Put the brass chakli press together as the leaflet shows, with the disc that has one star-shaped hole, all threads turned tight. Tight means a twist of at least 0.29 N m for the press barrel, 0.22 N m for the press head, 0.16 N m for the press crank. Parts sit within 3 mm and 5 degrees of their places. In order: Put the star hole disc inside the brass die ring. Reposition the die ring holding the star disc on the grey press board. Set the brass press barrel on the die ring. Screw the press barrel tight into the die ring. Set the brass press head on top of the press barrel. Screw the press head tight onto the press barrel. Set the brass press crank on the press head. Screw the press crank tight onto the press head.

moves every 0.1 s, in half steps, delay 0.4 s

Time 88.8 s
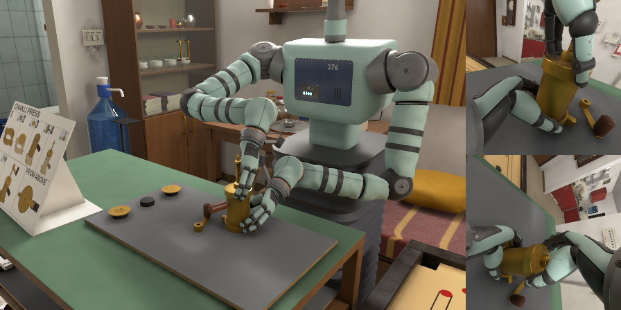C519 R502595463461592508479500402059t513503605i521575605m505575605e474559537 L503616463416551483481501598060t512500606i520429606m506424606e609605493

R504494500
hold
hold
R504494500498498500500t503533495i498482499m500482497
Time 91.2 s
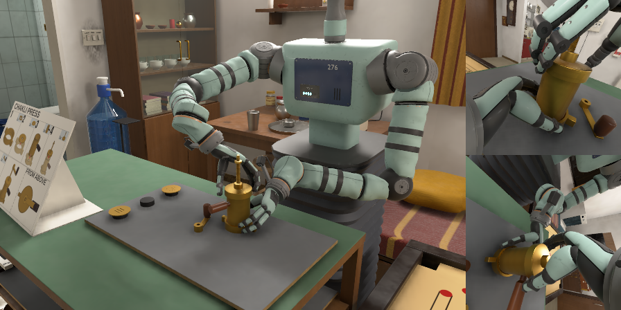C519 R501595463520591464589499546073t512496605i520582605m505582605e468549539 L503616462416551483481501598060t513500606i520429606m506424606e609605493

hold
R502496500500500500500t500499500i500499500m500499500
R502496500500502500500t500505500i500494500m500494500
R502498502500504500500t500511500m500490500
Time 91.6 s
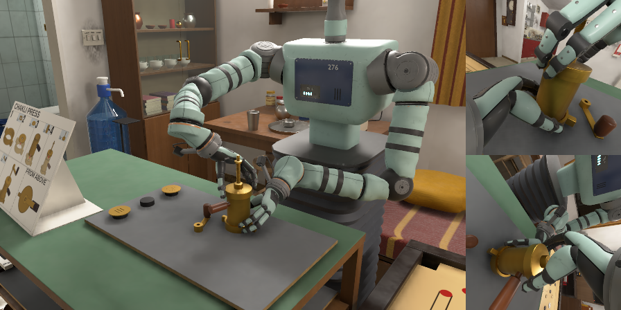C519 R501595463524591468581499558073t512496605i520582605m505582605e473548532 L504616463416551483481501598060t513499606i521429606m506424606e609605493

R502498502500506500500i500494500m500495500
R500496502500506500500t500501500i500494500m501500500
R500496502500516500500t501506501m500496500
R502498502500532500500t501521500i499488501m500488499
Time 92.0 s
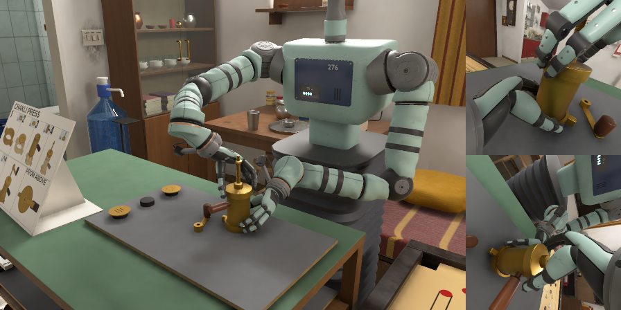C519 R501595463524591467582499557064t512501605i520578605m505577605e472548533 L504616463416551483481501598060t513500606i521429606m506424606e609605493

R504498504500558500500t503536496i499482500m499481497
R506498504500588502500t503537494i499481499m500481496
R506500504500606502500i498481498m500481496
R506500502498612500500
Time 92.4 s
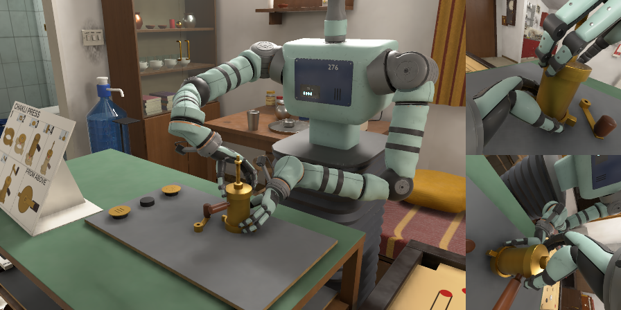C519 R501595463519592465589499545061t512502605i520576605m505576605e469549537 L504616462416551483481501598060t514500606i521429606m506424606e609605493

R506498500498606500500
R508498500498596500500e494508514
R508500500498594500500e514546498
R506498496498602500500
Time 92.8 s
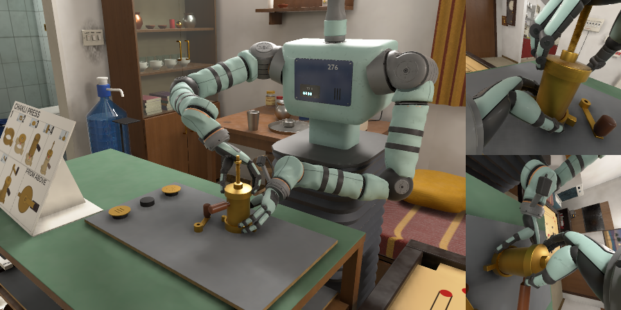C519 R502595463484592464593501462059t513504605i520576605m505576605e459548551 L503616463416551483481501598060t514499606i521429606m506424606e609605492

R506496494498610502500
R504496494498612502500
R504496492498612502500
R502496494500612504500e580522420
